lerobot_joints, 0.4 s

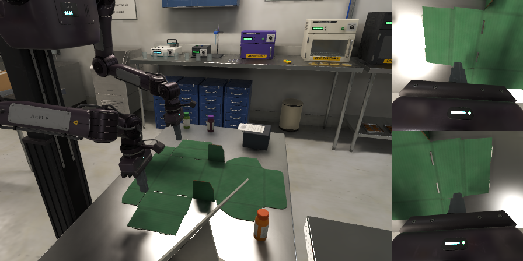R joints -2 24 -23 92 -47 -66 72, 396 -175 65, 14 0 -99, 2 -100 0, 0. L joints -15 9 -10 97 -16 -72 29, 386 184 65, 14 0 -99, 2 -100 1, 0. Torso joints 940. Base. Camera 718 -722 544, -24 87 -42, 96 26 -1
{"right_j1.pos": -1.9, "right_j2.pos": 24.2, "right_j3.pos": -23.4, "right_j4.pos": 92.4, "right_j5.pos": -47.1, "right_j6.pos": -65.5, "right_j7.pos": 71.9, "right_grip.pos": 0, "left_j1.pos": -14.7, "left_j2.pos": 9.4, "left_j3.pos": -10.1, "left_j4.pos": 97.4, "left_j5.pos": -15.7, "left_j6.pos": -72.4, "left_j7.pos": 29.5, "left_grip.pos": 0, "t1.pos": 939.7, "forward.pos": 0.0, "left.pos": 0.0, "turn_left.pos": 0.0}

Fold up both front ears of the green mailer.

{"right_j1.pos": -7.6, "right_j2.pos": 32.8, "right_j3.pos": -28.8, "right_j4.pos": 92.0, "right_j5.pos": -35.7, "right_j6.pos": -55.6, "right_j7.pos": 68.3, "right_grip.pos": 0, "left_j1.pos": -21.7, "left_j2.pos": 12.6, "left_j3.pos": -8.0, "left_j4.pos": 95.1, "left_j5.pos": -15.2, "left_j6.pos": -62.8, "left_j7.pos": 28.2, "left_grip.pos": 0, "t1.pos": 939.3, "forward.pos": 0.2, "left.pos": -0.1, "turn_left.pos": 0.0}
